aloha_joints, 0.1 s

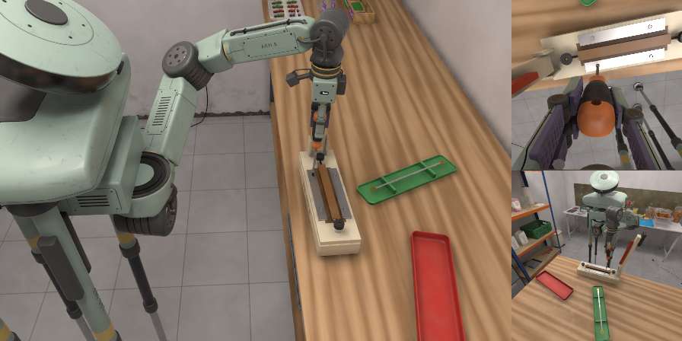R joints -81 114 65 95 -118 -110 -16, 623 201 235, 0 0 -100, -15 -99 0, 31. Torso joints 603. Base. Camera 443 -657 889, 2 73 -68, 100 -4 -1
[-1.407, 1.985, 1.136, 1.666, -2.054, -1.927, -0.288, 0.26, 0.603, 0.000, 0.000, 0.000]

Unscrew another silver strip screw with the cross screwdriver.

[-1.411, 1.988, 1.142, 1.664, -2.057, -1.923, -0.777, 0.18, 0.602, 0.000, 0.000, 0.000]
